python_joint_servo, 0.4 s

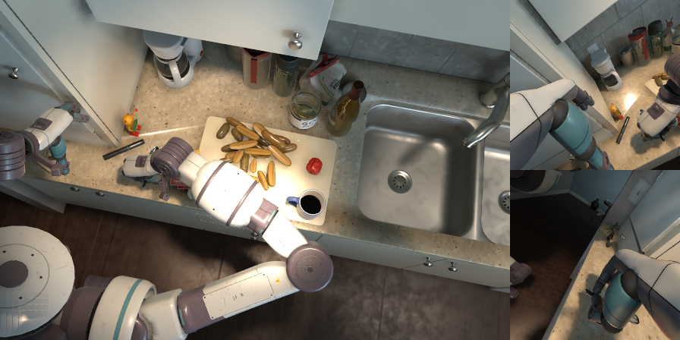R joints -35 116 87 131 120 -60 -22, 510 -111 68, -3 2 -100, 6 100 1, 0, tips 24 46 133, 27 67 135, 8 55 81. L joints 161 35 -69 121 99 -107 88, 509 18 330, 0 0 -100, -100 0 0, 119, tips 21 14 152, 30 -130 154, 6 -130 154. Torso joints 269. Camera 218 -489 1379, 28 4 -96, 19 -98 2
right.servo_j([-0.605, 2.029, 1.512, 2.286, 2.099, -1.043, -0.387])
right.gripper.move(0.000)
right.move_thumb(0.024, 0.046, 0.133)
right.move_index(0.027, 0.067, 0.135)
right.move_middle(0.008, 0.055, 0.081)
left.servo_j([2.814, 0.605, -1.211, 2.117, 1.721, -1.875, 1.530])
left.gripper.move(0.119)
left.move_thumb(0.021, 0.014, 0.152)
left.move_index(0.030, -0.130, 0.154)
left.move_middle(0.006, -0.130, 0.154)
torso.move(0.269)

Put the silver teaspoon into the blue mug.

right.servo_j([-0.548, 1.905, 1.536, 2.204, 2.231, -1.170, -0.239])
right.move_thumb(0.025, 0.049, 0.132)
right.move_index(0.028, 0.065, 0.134)
left.servo_j([2.812, 0.606, -1.212, 2.119, 1.719, -1.874, 1.530])
torso.move(0.271)
